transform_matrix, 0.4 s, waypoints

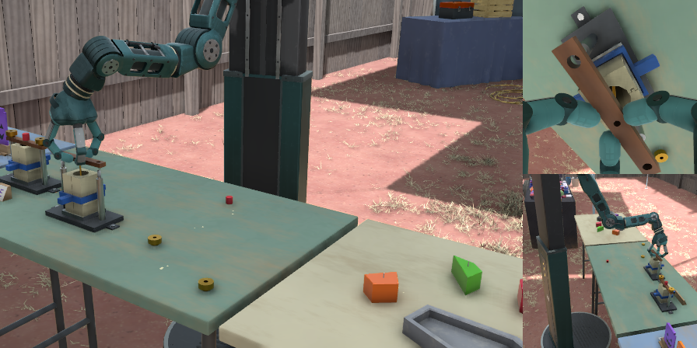R 485 -229 130, 0 0 -100, -25 97 0, 21, tips 0 -18 136, 18 11 136, -15 9 135. Base. Camera 1579 560 555, -90 -30 -32, -33 95 2
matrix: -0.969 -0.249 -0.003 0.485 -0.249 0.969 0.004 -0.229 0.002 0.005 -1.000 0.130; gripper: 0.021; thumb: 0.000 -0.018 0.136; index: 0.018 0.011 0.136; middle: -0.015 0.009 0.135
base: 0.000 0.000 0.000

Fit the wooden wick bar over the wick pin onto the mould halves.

matrix: -0.969 -0.248 0.006 0.485 -0.248 0.969 -0.008 -0.229 -0.003 -0.009 -1.000 0.127; gripper: 0.006; thumb: 0.000 -0.016 0.135; index: 0.013 0.007 0.133; middle: -0.011 0.007 0.133
